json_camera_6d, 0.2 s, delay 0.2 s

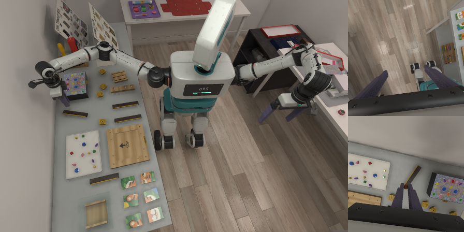R -606 -74 1074, -10 52 85, -33 -82 46, 15. L 459 14 864, -10 51 85, -99 4 -15, 128. Base. Camera 1121, 10 -51 -85
{"right": {"position": [-0.606, -0.074, 1.074], "rotation": [-0.938, 0.236, -0.255, -0.332, -0.823, 0.460], "gripper": 0.015}, "left": {"position": [0.459, 0.014, 0.864], "rotation": [0.112, 0.857, -0.502, -0.988, 0.044, -0.145], "gripper": 0.128}, "base": [0.000, 0.000, 0.000]}

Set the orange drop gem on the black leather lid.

{"right": {"position": [-0.621, -0.146, 1.141], "rotation": [-0.939, -0.332, 0.090, 0.328, -0.790, 0.518], "gripper": 0.012}, "left": {"position": [0.459, 0.014, 0.864], "rotation": [0.112, 0.857, -0.503, -0.988, 0.044, -0.146], "gripper": 0.128}, "base": [0.000, 0.000, 0.000]}
